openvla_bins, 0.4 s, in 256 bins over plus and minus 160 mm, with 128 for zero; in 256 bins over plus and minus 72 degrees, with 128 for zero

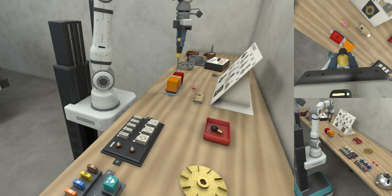R 176 -288 915, -3 89 46, 33 44 -84, 31. Base. Camera 423, 3 -89 -46

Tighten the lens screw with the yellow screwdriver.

129 127 128 131 47 87 0 128 128 128
